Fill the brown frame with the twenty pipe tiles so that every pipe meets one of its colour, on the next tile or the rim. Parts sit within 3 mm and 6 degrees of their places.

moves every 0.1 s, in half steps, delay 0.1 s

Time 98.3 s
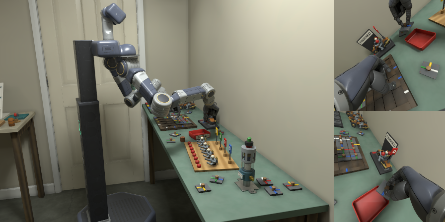C515 R556621641480597515554498584002t515534625i517558626m506544564r490542558l478541552e493580561 L509626666500600501401500487020t515477624i515429626m506456574r490460566l478460559e437607719

R424512593502436499500e542498549 L487500377497560500500
R424514590501436502500e548494557 L486500380498558501500
R423520589501436502500e547498570 L488498379498558501500
R421528590500434500500e543500582 L487500382497558500500
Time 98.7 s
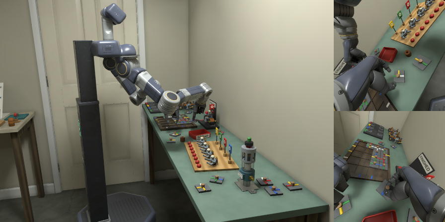C515 R539625661475597504507498600003t516534624i516558626m506544564r490542558l478541552e502580572 L507626639500600501405499532020t515477624i515429626m506456574r490460566l478460559e448602715

R430532581500440500500e538500586 L489508398497552500500
R442534568501448502500e528500581 L492518415497542500500
R457532547503460500500e517500566 L494530440497528500500
R472526530502472499500 L496534463499516498500
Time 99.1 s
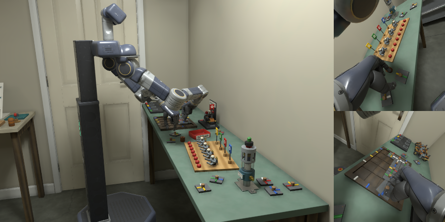C515 R526632677475597493464497593003t516534624i516558626m506544564r490542558l478541552e510580590 L505629617500600500423500564020t515477624i515429626m506456574r490460566l478460559e458596706

R485514513500486500500 L497522485499508498500
R493504505 L499508498
hold
hold
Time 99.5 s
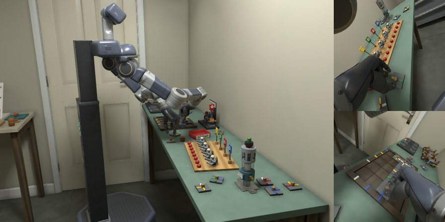C515 R523635680476597491455497589003t516534624i516558626m506544564r490542558l478541552e511580597 L504633614500600500427500568020t515477624i515429626m506456574r490460566l478460559e458595704

hold
hold
R497498502
R498498504
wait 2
